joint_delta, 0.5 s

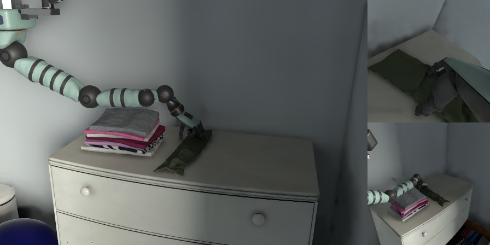R joints -6 57 43 -13 -64 19, 761 143 864, -3 15 -99, 100 7 -2, 57, tips 15 -3 125, 25 96 126, 5 44 74, -11 40 66, -27 38 60. Torso joints 332. Base. Camera 1130 -1313 1447, -26 91 -32, 96 27 1

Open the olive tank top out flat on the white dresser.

R502497528486481513507t500495500i500504500m500500500r500500500l500500500 B500500500
